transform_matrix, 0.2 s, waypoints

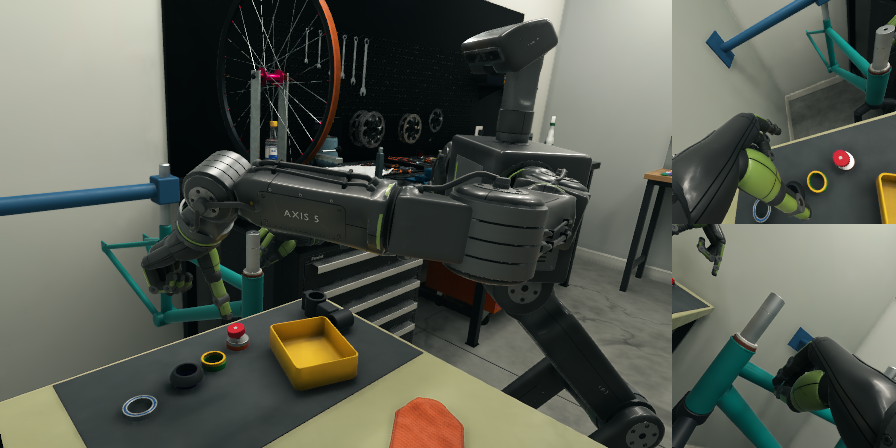R 526 -92 18, 62 36 -70, 61 33 72, 0, tips 15 42 124, 21 51 126, 4 50 125, -12 51 122, -28 53 109. L 570 288 110, -11 -14 -98, -82 57 1, 71, tips 15 12 123, 15 -105 124, 6 -44 76, -10 -40 66, -21 -40 59. Base. Camera 414 896 414, -6 -96 -28, -100 4 6
right matrix: -0.486 0.611 0.625 0.526 0.874 0.332 0.355 -0.092 0.010 0.719 -0.695 0.018; gripper: 0.000; thumb: 0.015 0.042 0.124; index: 0.021 0.051 0.126; middle: 0.004 0.050 0.125; ring: -0.012 0.051 0.122; little: -0.028 0.053 0.109
left matrix: -0.562 -0.820 -0.106 0.570 -0.808 0.572 -0.139 0.288 0.175 0.008 -0.984 0.110; gripper: 0.071; thumb: 0.015 0.012 0.123; index: 0.015 -0.105 0.124; middle: 0.006 -0.044 0.076; ring: -0.010 -0.040 0.066; little: -0.021 -0.040 0.059
base: 0.000 0.000 0.000

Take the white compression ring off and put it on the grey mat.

right matrix: -0.486 0.611 0.625 0.526 0.874 0.331 0.356 -0.092 0.011 0.719 -0.695 0.018; thumb: 0.016 0.044 0.124; index: 0.021 0.048 0.125; middle: 0.004 0.049 0.125; little: -0.028 0.054 0.109
left matrix: -0.562 -0.820 -0.107 0.570 -0.808 0.572 -0.139 0.287 0.175 0.008 -0.985 0.110; gripper: 0.069; thumb: 0.015 0.007 0.124; index: 0.015 -0.101 0.125; middle: 0.006 -0.044 0.075
